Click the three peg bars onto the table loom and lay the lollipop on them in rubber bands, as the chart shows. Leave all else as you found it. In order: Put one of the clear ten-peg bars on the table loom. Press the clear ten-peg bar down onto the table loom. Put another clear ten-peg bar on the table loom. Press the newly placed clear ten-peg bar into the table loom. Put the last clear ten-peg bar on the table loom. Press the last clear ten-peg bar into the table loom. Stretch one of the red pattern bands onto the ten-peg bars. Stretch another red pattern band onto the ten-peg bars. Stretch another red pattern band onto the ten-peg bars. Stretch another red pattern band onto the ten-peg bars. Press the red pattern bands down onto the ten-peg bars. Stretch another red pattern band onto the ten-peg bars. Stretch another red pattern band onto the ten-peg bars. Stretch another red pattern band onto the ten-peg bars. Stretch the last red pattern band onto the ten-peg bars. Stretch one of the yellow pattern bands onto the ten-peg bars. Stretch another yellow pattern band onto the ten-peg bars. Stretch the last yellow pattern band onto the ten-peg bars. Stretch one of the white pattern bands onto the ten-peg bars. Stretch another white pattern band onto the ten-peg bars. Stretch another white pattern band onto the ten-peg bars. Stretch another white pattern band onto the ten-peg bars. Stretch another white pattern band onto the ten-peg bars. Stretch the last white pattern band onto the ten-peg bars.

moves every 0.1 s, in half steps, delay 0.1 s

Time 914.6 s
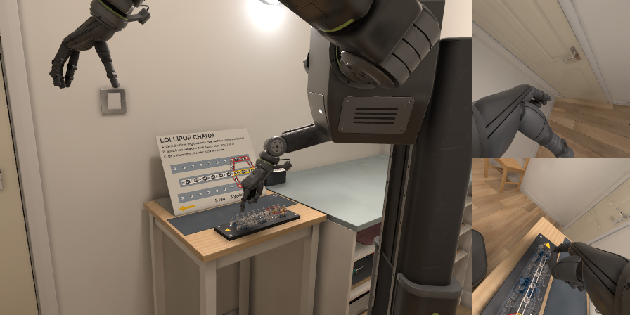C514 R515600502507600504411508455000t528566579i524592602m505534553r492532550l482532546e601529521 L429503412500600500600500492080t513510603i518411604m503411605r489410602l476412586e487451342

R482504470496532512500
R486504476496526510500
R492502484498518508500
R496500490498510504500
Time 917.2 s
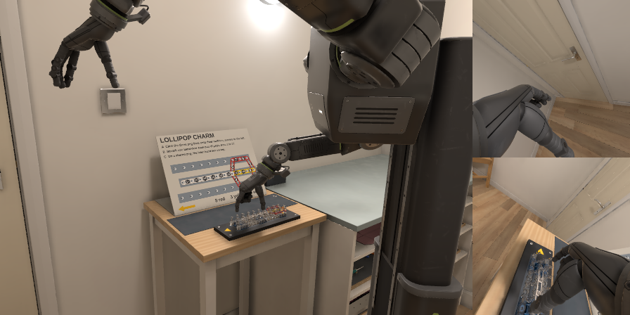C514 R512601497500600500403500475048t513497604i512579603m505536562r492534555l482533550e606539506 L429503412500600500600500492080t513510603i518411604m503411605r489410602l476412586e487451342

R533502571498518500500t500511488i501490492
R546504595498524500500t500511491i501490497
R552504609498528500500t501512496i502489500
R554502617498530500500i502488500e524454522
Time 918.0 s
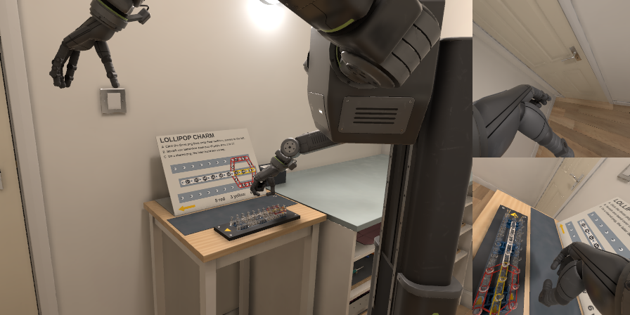C514 R526602530499600497400499502010t514523591i514555592m505536562r492534555l482533550e613528509 L429503412500600500600500492080t513510603i518411604m503411605r489410602l476412586e487451342

R556504617498530500500t500497499i501496498m500500499r500500499e490536470
R556504613498530500500t500498500i500499500m500501500r499500500e486524490
R554504609498528500500t500500499
R548504599498524500500t500502499i500498499m501500500l501500500
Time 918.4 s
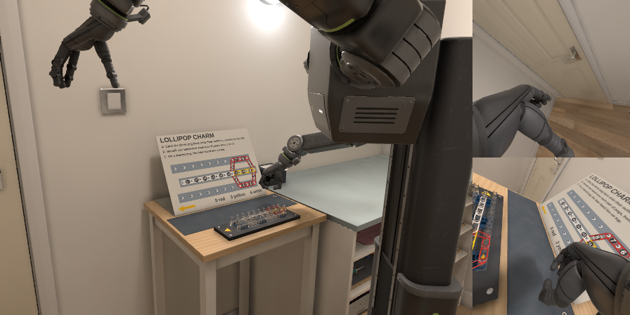C514 R535603549498600495402499518009t514523590i515552591m505537562r492534555l482533550e612533504 L429503412500600500600500492080t513510603i518411604m503411605r489410602l476412586e487451342

R541504585498522500500t500501500i500499500m500500501r500500501
R533508569498518500500
R529516558500514500500t500503499i500497499m500500499r500500499l500500499
R523528544t500501500i500499500m499500500r501500500l500500501
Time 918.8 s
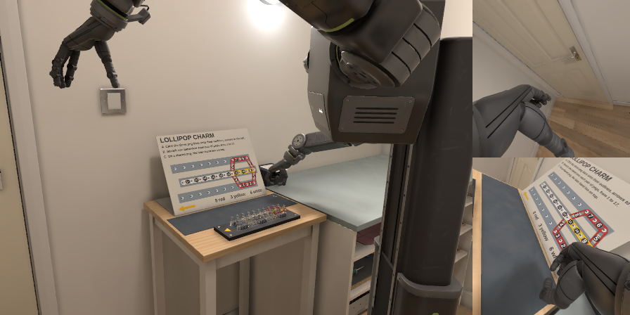C514 R541604564497600493405499530007t514524590i515552591m505537563r491534556l482533550e609534507 L429503412500600500600500492080t513510603i518411604m503411605r489410602l476412586e487451342

R517536534502506498500t500503499i500498499m500500499r500500499l500500499
R510536520t500501501i500502501m500500501r500500501l500500501
R508528512
R506516504500500500500t500500501
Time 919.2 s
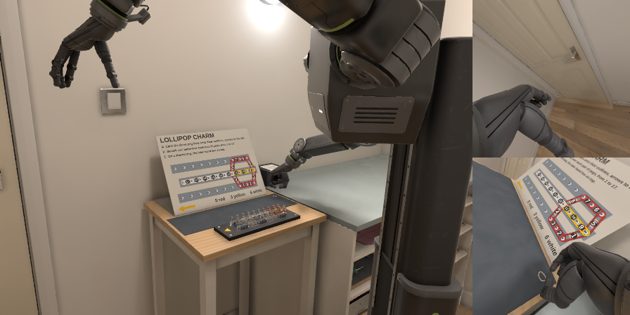C514 R544610569497600494406500533004t515527590i515551591m505536562r492533555l482533550e605537510 L429503412500600500600500492080t513510603i518411604m503411605r489410602l476412586e487451342

hold
R502500498
hold
hold
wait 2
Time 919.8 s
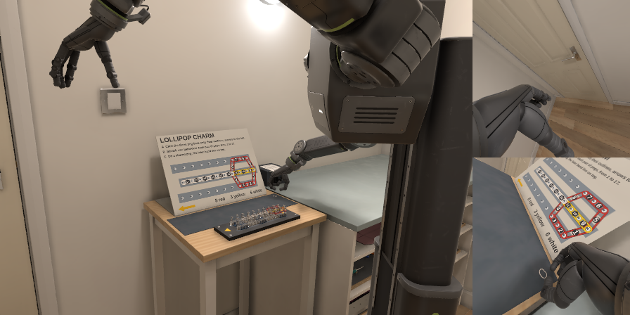C514 R544611570497600493406500533005t515527591i515552592m505537563r492534556l482533550e603538510 L429503412500600500600500492080t513510603i518411604m503411605r489410602l476412586e487451342

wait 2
R500508498t500501500i500499500
R500518498t500504499i500497499m500500499r500500498l500500499
R498526498t500502500i500498500m500500499r500500499l501500500
R498528498t500501499i500499499
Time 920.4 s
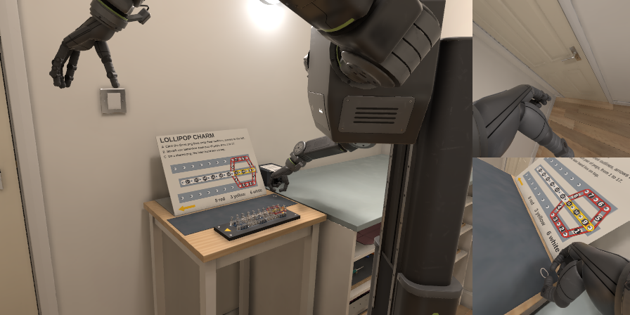C514 R544613570497600493406500533003t515528590i515551591m505536562r492534555l482533550e603538510 L429503412500600500600500492080t513510603i518411604m503411605r489410602l476412586e487451342

R500526498t500503499i500497499m500500498r500501499l500500498
R500522498t500499500i500499500m500500501r500500501l500499500
Rt500501499i500497499m500501500r500500499l500500499
Rt500500501i500500501m500500502r500500501l500500501
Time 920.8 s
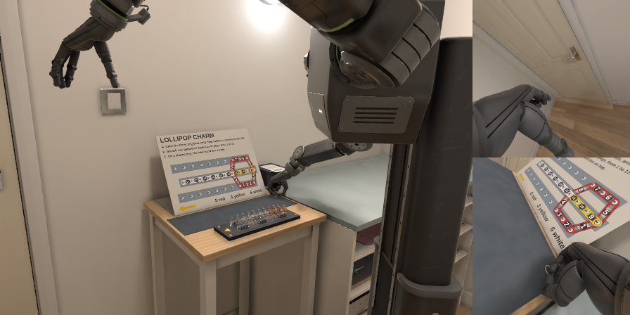C514 R543617570497600493406500533000t515530590i515549591m505536561r492534554l482533549e600541510 L429503412500600500600500492080t513510603i518411604m503411605r489410602l476412586e487451342

Rt500501500i500499500m500500501
Rt500503499i500497499m500500498r500501498l500501499
Rt500500501i500501500m500500501r500500501l500500501
Rm500500501r500500501
Rt500503501i500497501
Rt500504500i500496501
Rt500505500
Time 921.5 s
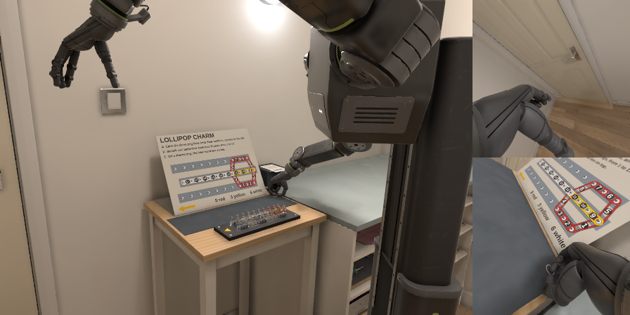C514 R543618570497600493406500533000t515531590i515548591m505536563r492534556l482533550e599541510 L429503412500600500600500492080t513510603i518411604m503411605r489410602l476412586e487451342

Rt500504500i501495499
Rt500504500i501495499
Rt500504500
Rt500505500i500499500
Rt500502498i500498498
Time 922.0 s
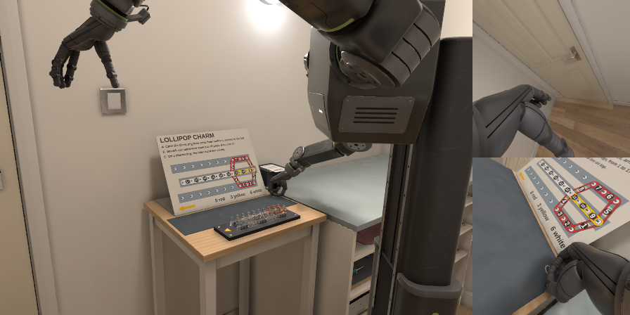C514 R543618570497600493406500533000t515535592i516544593m505536563r492534556l482533551e600541510 L429503412500600500600500492080t513510603i518411604m503411605r489410602l476412586e487451342

Rt501505497i501495497m500500498r500500498l501500498
Rt501505496i501493496m500500497
Rr500500497
R502500498m500500497l501500498
R504498498m500500497r500500498
R508492498r500500498l500500498
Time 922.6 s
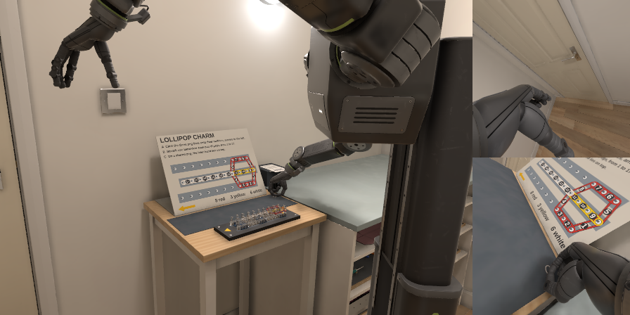C514 R543618570497600493406500533000t514535591i516544592m505537560r492534553l482533548e600541510 L429503412500600500600500492080t513510603i518411604m503411605r489410602l476412586e487451342

R510488496m500500497r500500498l500500498
R508484496r500500498
R504484496m500500498r500500498l500500498
R496486500m500501498l500501498
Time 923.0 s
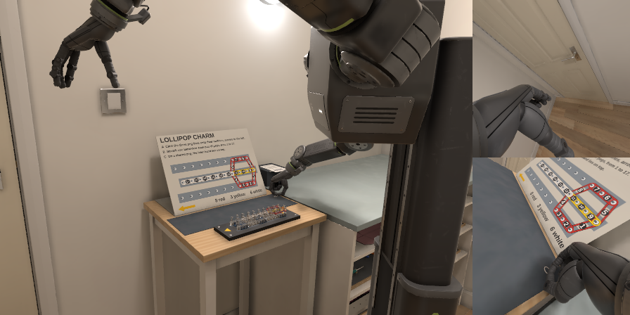C514 R544616570497600493406500533000t514535591i516544592m506537556r492534551l482533546e601540509 L429503412500600500600500492080t513510603i518411604m503411605r489410602l476412586e487451342

R490490502r500501498
R486492504
R488496502l500501499
R494502502r500501499
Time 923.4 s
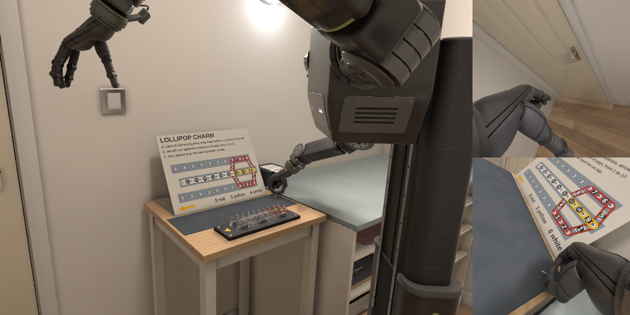C514 R543615570497600493406500533000t514535591i516544592m506538554r492534549l482534544e601540510 L429503412500600500600500492080t513510603i518411604m503411605r489410602l476412586e487451342

R498504500
hold
hold
hold
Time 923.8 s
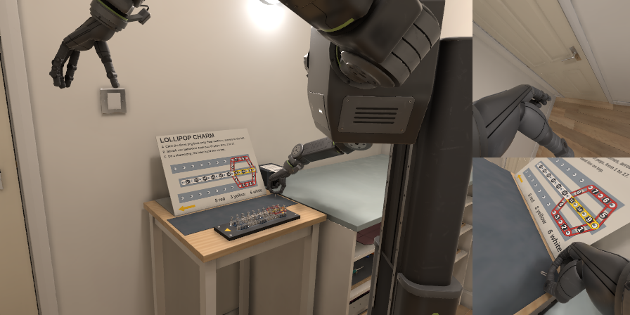C514 R542615570497600493406500533000t514535591i516544592m506538554r492535548l482535543e600540510 L429503412500600500600500492080t513510603i518411604m503411605r489410602l476412586e487451342

hold
Rt501504497i501497497m500500501r500500501l500500501
Rt500500499i500501499m500500502r500499503l500499503
Rt500497499i500504499m500500505r500498507l501498506
Rt500496500m500500505l500499505
Rl500499503
Rm500499504l500500502
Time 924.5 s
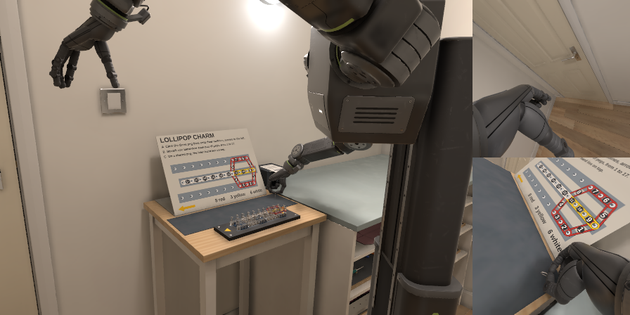C514 R542615570497600493406500533000t514534590i516546591m506537557r492534552l482533547e600540510 L429503412500600500600500492080t513510603i518411604m503411605r489410602l476412586e487451342

hold
hold
Rt500505500i500496500
hold
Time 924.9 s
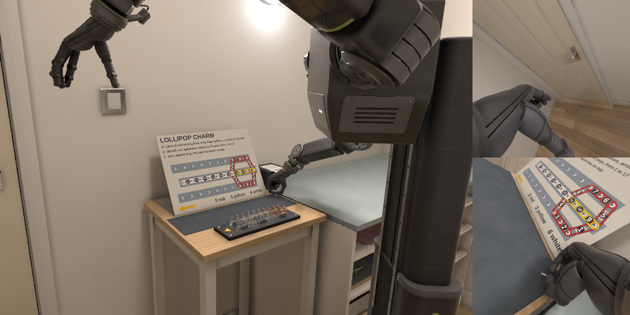C514 R542615570497600493406500533000t514531591i516547591m506536562r492533555l482533550e600540510 L429503412500600500600500492080t513510603i518411604m503411605r489410602l476412586e487451342

Rt500505500i500496500
Rt500505500i501496500
Ri501495499
Rt500506499
Rt500502498i500498498
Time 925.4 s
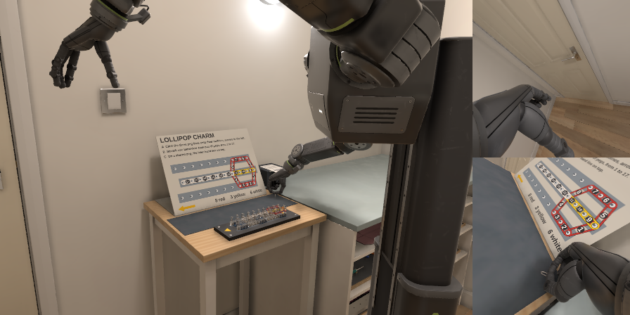C514 R542615570497600493406500533000t514536592i516544593m506536562r492533555l482533550e600540510 L429503412500600500600500492080t513510603i518411604m503411605r489410602l476412586e487451342

Rt501506496i501495496m500500499l500500499
Rt501508495i501492495m500500497r500500498l500500498
R502494498l501500498
R502490498m500500497r500500497l501500498
R502482498m500500497l501500498
R502476498r500500498
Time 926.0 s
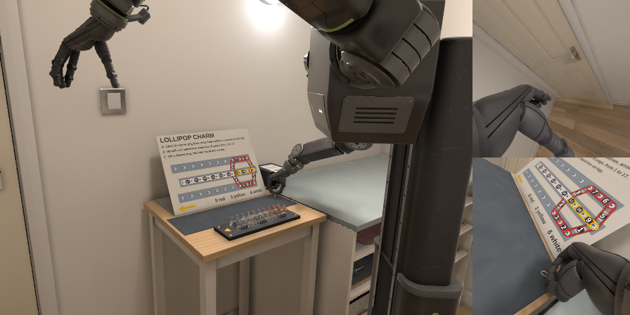C514 R542615570497600493406500533000t514536592i516544593m506536560r492533553l482533548e600540510 L429503412500600500600500492080t513510603i518411604m503411605r489410602l476412586e487451342

R502472498m500500497r500500498l500500498
R502472498r500500498l500500498
R502476498m500500497r500500498
R502484498r500500498l500500498
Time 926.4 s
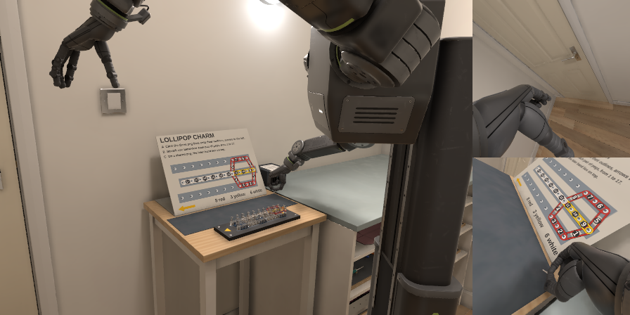C514 R542611570497600493406500533000t514536592i516544593m506537556r492533551l483533546e602538511 L429503412500600500600500492080t513510603i518411604m503411605r489410602l476412586e487451342

Rm500500498
Rm500501498r499501499l500501498
hold
Rr500501499
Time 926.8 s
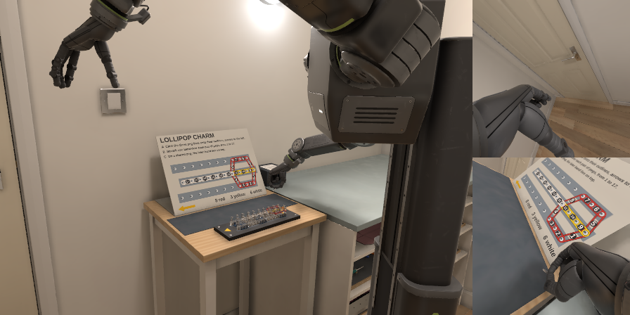C514 R542609570497600493406500533000t514536592i516544593m506537553r492534548l482534543e603537511 L429503412500600500600500492080t513510603i518411604m503411605r489410602l476412586e487451342

Rr500501499l500501499
Rr500501499
hold
Rr500501499
hold
Rr500501500
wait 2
R496506500
R492514502
R488520502
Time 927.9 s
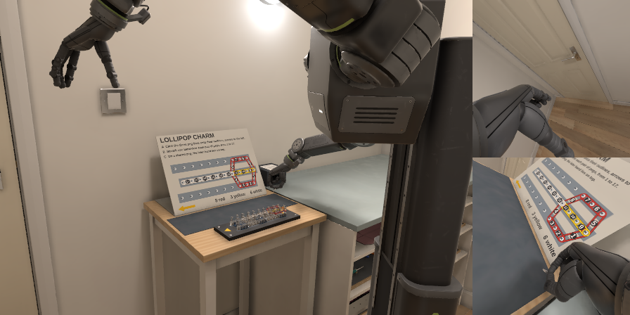C514 R542610570497600493406500533000t514536592i516544593m506538553r492536547l482535543e603537511 L429503412500600500600500492080t513510603i518411604m503411605r489410602l476412586e487451342

R490522502
R498520500
R506518496
R512514494
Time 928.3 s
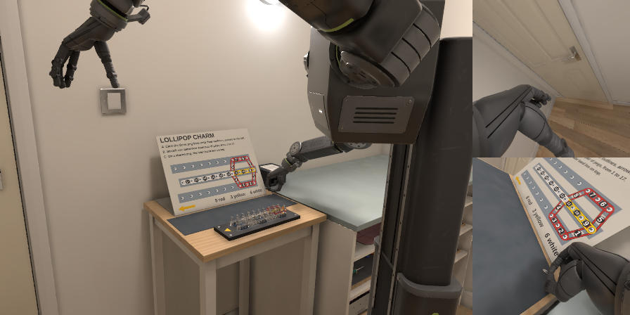C514 R540613571497600493406500533000t514536592i516544593m506538553r492536547l482535543e600539511 L429503412500600500600500492080t513510603i518411604m503411605r489410602l476412586e487451342

R516512492
R514510494
R512510496
R508506496
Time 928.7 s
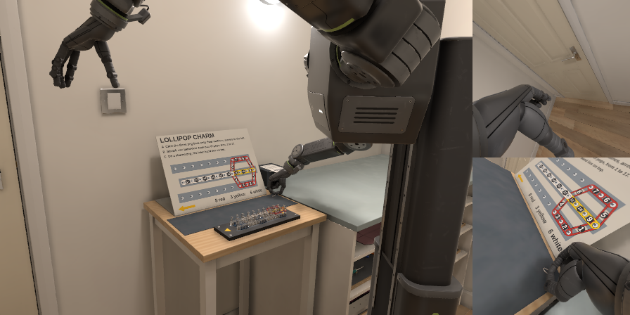C514 R542616570497600493406500533000t514536592i516544593m506538553r492536547l482535543e600540510 L429503412500600500600500492080t513510603i518411604m503411605r489410602l476412586e487451342

hold
hold
hold
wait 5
R502488494
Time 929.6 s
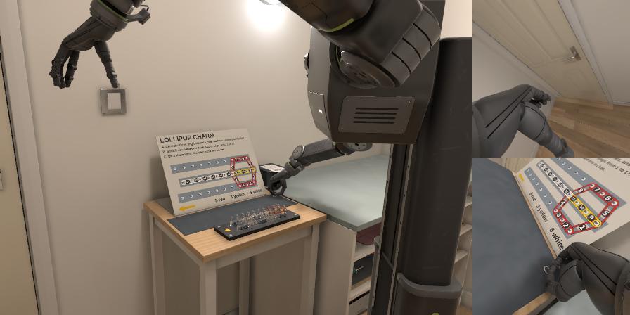C514 R543616570497600493406500533000t514536592i516544593m506538553r492536547l482535543e600541510 L429503412500600500600500492080t513510603i518411604m503411605r489410602l476412586e487451342

R502476488
R502466480500496500500
R500460472500492500500
R491456460500480500500
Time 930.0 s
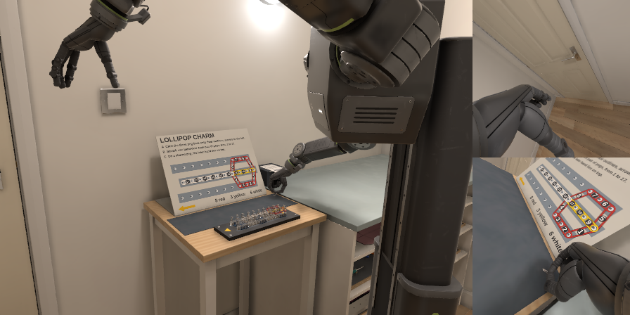C514 R543613568498600494405500532000t514536592i516544593m506538553r492536547l482535543e602539509 L429503412500600500600500492080t513510603i518411604m503411605r489410602l476412586e487451342

R481454448500472500500
R471456438500462500500
R463460431500458500500e516476510
R451472429500456500500
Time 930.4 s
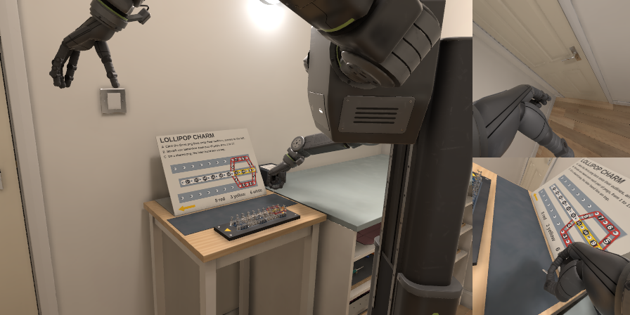C514 R540607561499600494402500520000t514536592i516544593m506538553r492536547l482535543e607536508 L429503412500600500600500492080t513510603i518411604m503411605r489410602l476412586e487451342

R441482425500456500500
R427492423498454500500
R419496419498452502500
R413498415498450502500
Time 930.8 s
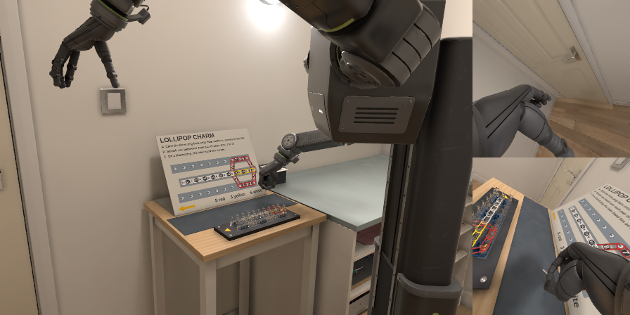C514 R529603548501600494400501491000t514536592i516544593m506538553r492536547l482535543e607534511 L429503412500600500600500492080t513510603i518411604m503411605r489410602l476412586e487451342

R413498415500448502500
R413498415500448500500
R413498415500450500500
R415500419498454500500
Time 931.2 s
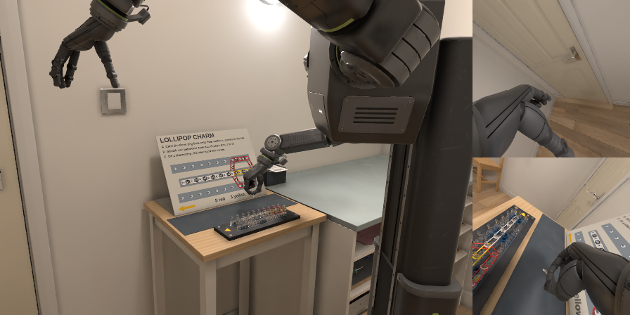C514 R515603534503600495407500463000t514536592i516544593m506538553r492536547l482535543e599536517 L429503412500600500600500492080t513510603i518411604m503411605r489410602l476412586e487451342

R419502423498462500500
R429508433498474502500
R441512445500484502500
R457514461
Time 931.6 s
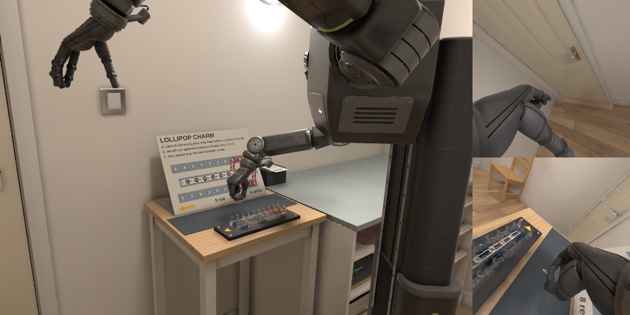C514 R502604522504600495417500445000t514536592i516544593m506538553r492536547l482535543e588539521 L429503412500600500600500492080t513510603i518411604m503411605r489410602l476412586e487451342

R472510472
R484506484
hold
hold
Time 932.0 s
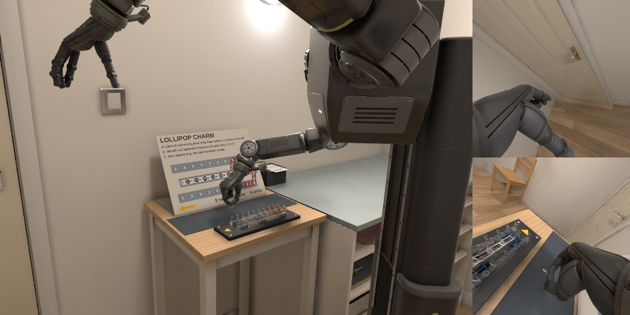C514 R497606518504600495418500443000t514536592i516544593m506538553r492536547l482535543e582542521 L429503412500600500600500492080t513510603i518411604m503411605r489410602l476412586e487451342

hold
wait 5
R502490490
R504482480
R505472464502500502500
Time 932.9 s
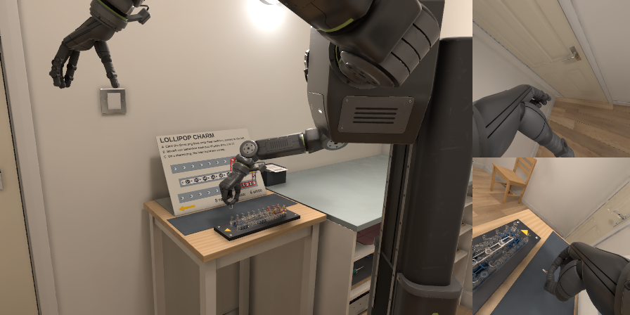C514 R496606517504600495418500443000t514536592i516544593m506538553r492536547l482535543e582542521 L429503412500600500600500492080t513510603i518411604m503411605r489410602l476412586e487451342

R507468450504500502500
R509474438504500502500
R509484428504500502500
R509492420504500504500
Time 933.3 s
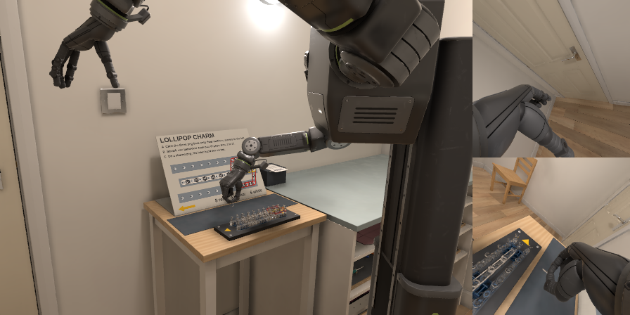C514 R497602510503600497418500443000t514536592i516544593m506538553r492536547l482535543e586541520 L429503412500600500600500492080t513510603i518411604m503411605r489410602l476412586e487451342

R509498416504500504500
R509498422504500504500
R509502434
R507508452502500502500
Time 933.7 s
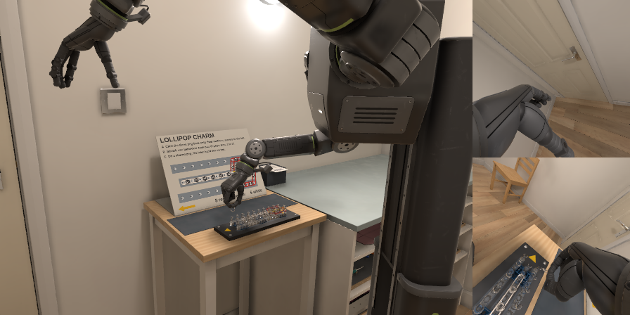C514 R498601497501600499418500443000t514536592i516544593m506538553r492536547l482535543e589544515 L429503412500600500600500492080t513510603i518411604m503411605r489410602l476412586e487451342

R507516466
R506522482
R506526490
R504520498
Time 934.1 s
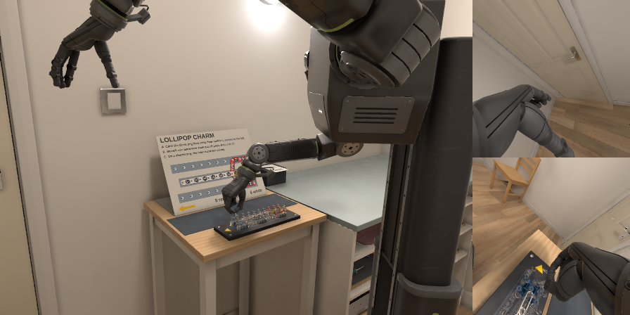C514 R499603491500600500418500443000t514536592i516544593m506538553r492536547l482535543e590546512 L429503412500600500600500492080t513510603i518411604m503411605r489410602l476412586e487451342

hold
hold
hold
hold
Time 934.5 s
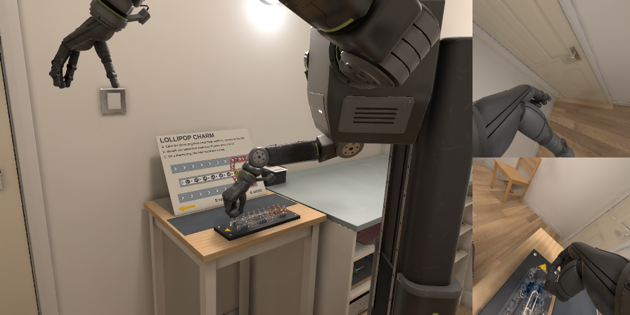C514 R500606491500600500418500443000t514536592i516544593m506538553r492536547l482535543e589547511 L429503412500600500600500492080t513510603i518411604m503411605r489410602l476412586e487451342

R506500502
R508502504
R510502504
R510502504
R510502504
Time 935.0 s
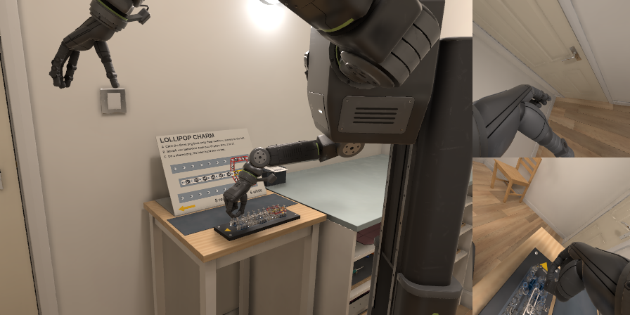C514 R501606491500600500418500443000t514536592i516544593m506538553r492536547l482535543e590546511 L429503412500600500600500492080t513510603i518411604m503411605r489410602l476412586e487451342

R510502504
R508502502
R508502500
R508500496
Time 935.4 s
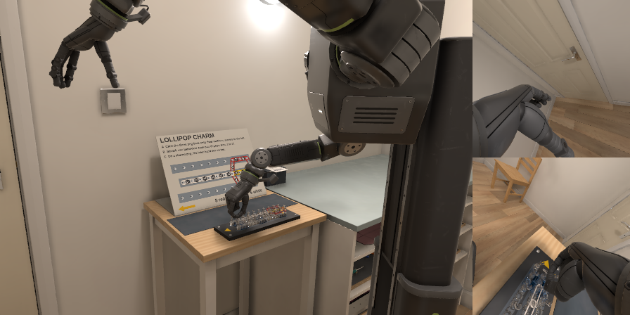C514 R502607492500600500418500443000t514536592i516544593m506538553r492536547l482535543e591545512 L429503412500600500600500492080t513510603i518411604m503411605r489410602l476412586e487451342

R508500496
R504500502
R498500510
R496498512
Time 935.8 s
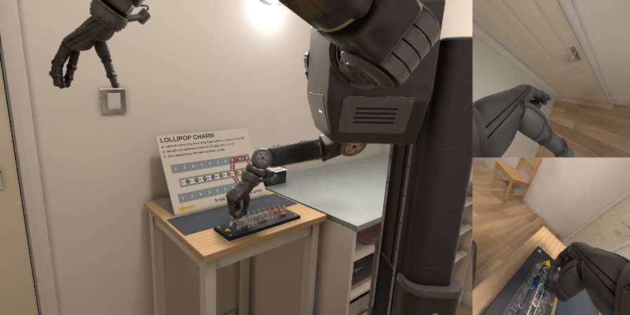C514 R503607492500600500418500443000t514536592i516544593m506538553r492536547l482535543e592545512 L429503412500600500600500492080t513510603i518411604m503411605r489410602l476412586e487451342

R498498508
R504498502
R510500498
R512500498
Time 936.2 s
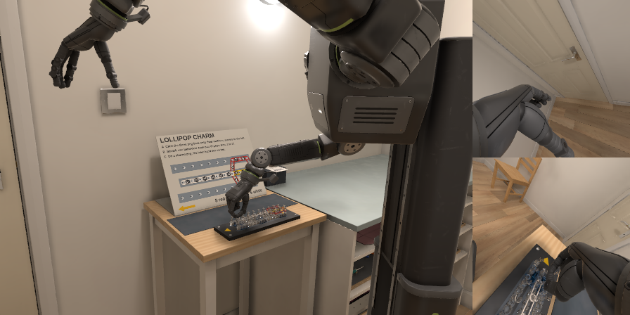C514 R502607493500600500418500443000t514536592i516544593m506538553r492536547l482535543e591545513 L429503412500600500600500492080t513510603i518411604m503411605r489410602l476412586e487451342

R510500500
R508500504
R506502504
R508502502
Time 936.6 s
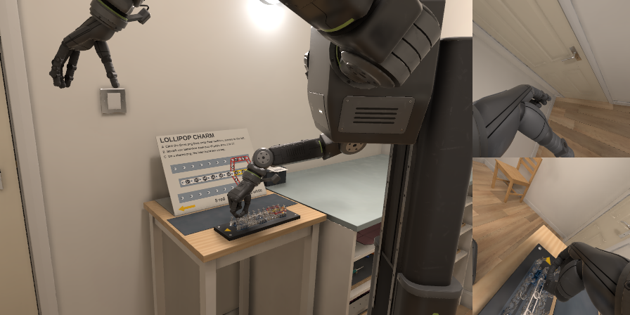C514 R504607494500600500418500443000t514536592i516544593m506538553r492536547l482535543e593544513 L429503412500600500600500492080t513510603i518411604m503411605r489410602l476412586e487451342

R508500496e506504492
hold
R506496496
R508496498i501493495
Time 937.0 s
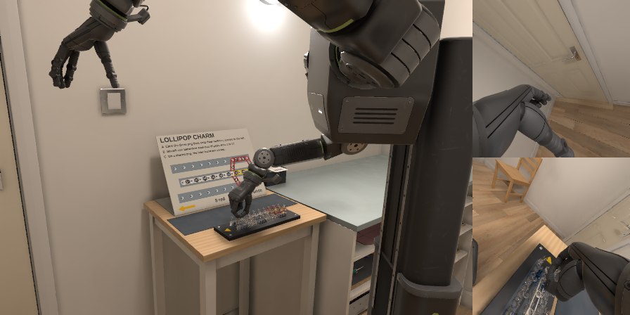C514 R504607493500600500418500443000t514536592i516544593m506538553r492536547l482535543e593544512 L429503412500600500600500492080t513510603i518411604m503411605r489410602l476412586e487451342

R510496500t501507496i501494496m500500501l500500501
R514498504t501505497i501495497m500500502r500500501
R518500506m500500503r500499502l500499502
R522500506r500499502
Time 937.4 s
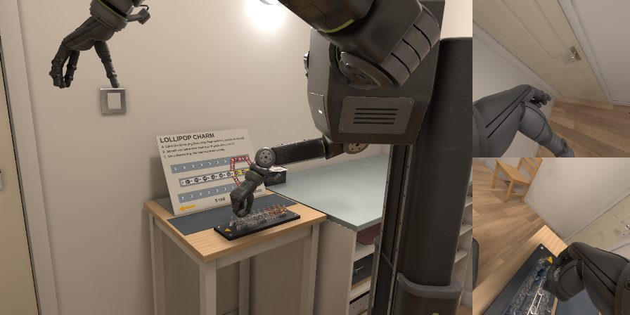C514 R506607494500600500418500443000t514536592i516544593m506537554r492536548l482535543e595543512 L429503412500600500600500492080t513510603i518411604m503411605r489410602l476412586e487451342

R524502506m500499502l501499502
R522502506t501506497r500500501
R516502506t501506496
R508502506
